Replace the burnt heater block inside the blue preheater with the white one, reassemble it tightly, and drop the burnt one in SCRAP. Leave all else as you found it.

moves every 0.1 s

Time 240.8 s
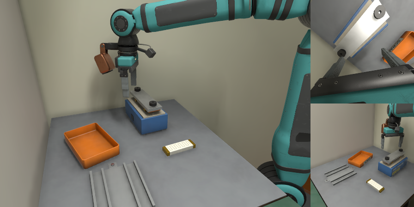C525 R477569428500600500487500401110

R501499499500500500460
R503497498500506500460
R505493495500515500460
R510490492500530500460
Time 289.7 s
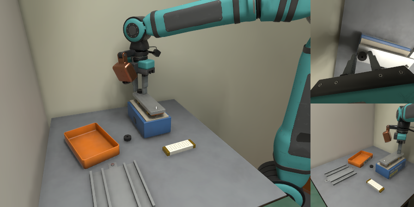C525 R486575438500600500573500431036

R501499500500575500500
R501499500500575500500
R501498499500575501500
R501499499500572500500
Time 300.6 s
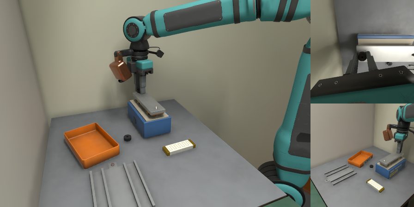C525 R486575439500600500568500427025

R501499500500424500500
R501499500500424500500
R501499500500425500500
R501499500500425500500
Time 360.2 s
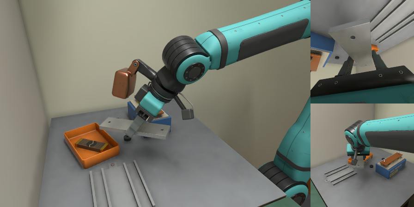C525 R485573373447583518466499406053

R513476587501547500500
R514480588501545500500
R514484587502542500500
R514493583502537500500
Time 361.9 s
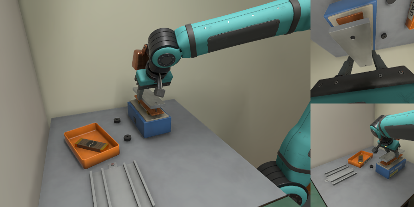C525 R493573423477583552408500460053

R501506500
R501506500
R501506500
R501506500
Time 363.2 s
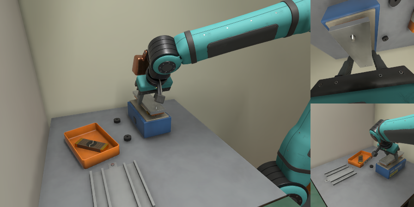C525 R493577423477582552408500460053

R501484500
R501483500
R501485500
R501490500
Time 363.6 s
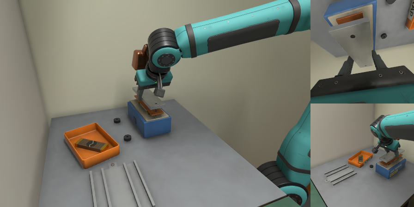C525 R493573423477583552408500460053

hold
hold
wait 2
R501499500
R501502500
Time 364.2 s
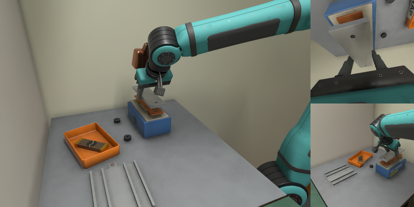C525 R493572423477583552408500460053

R501504500
R501506500
R501506500
R501506500
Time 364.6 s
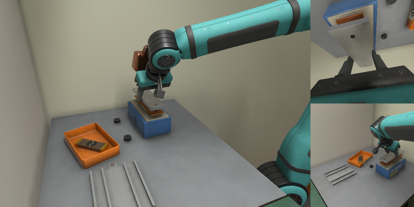C525 R493574423477583552408500460053

R501506500
R501506500
R501506500
R501506500
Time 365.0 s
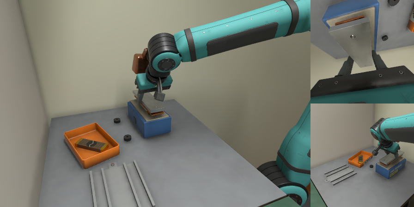C525 R493577423477583551409500460053

R500507500500500500500
hold
hold
hold
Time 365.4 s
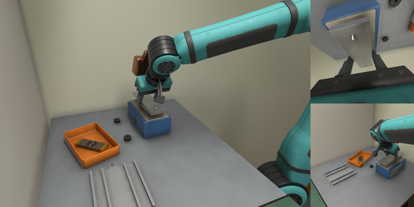C525 R493578423478583551409500460053

hold
hold
R501498500500500500500
hold
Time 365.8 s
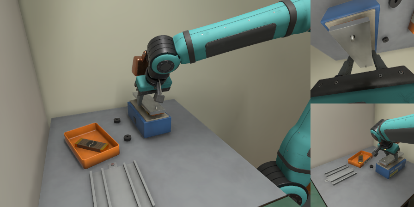C525 R493578423478583550409500460053

hold
hold
R501499500500500500515
hold
hold
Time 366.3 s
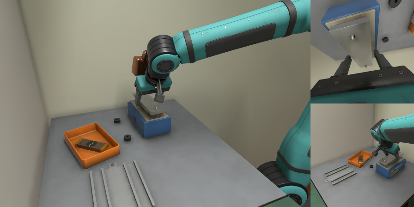C525 R493578423478584550409500459068

hold
R501498500
R501491500501499501500
R500483499501497501500
R494475490498487499500
R487473480495474496500
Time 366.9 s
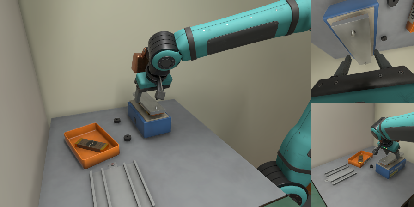C525 R493576423477583550409500458068

R481477469492460493500
R478485463490451491500
R477492461490446489500
R478500462491443488500
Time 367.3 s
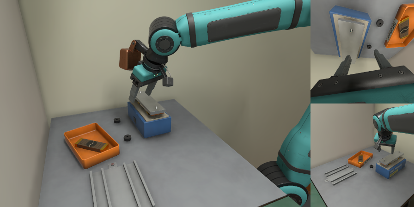C525 R486569412467590528439502421068

R480506463493442486500
R483514465495439484500
R485520468498437483500
R488528472500435482500
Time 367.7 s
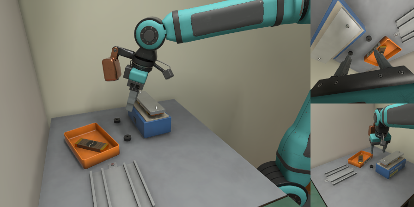C525 R480573401473596502499502400068

R491534477503435483500
R495540483506436484500
R497542488508442486500
R499540493507453489500
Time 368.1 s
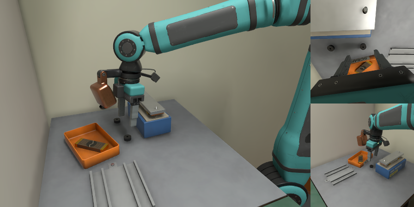C525 R477584395493600496563501423068

R500533496506466493500
R501521499503480496500
R502511500502490498500
hold
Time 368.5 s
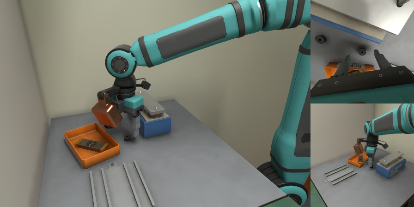C525 R477593394500600500584500445068

R501500500
hold
hold
R500507500500500500473
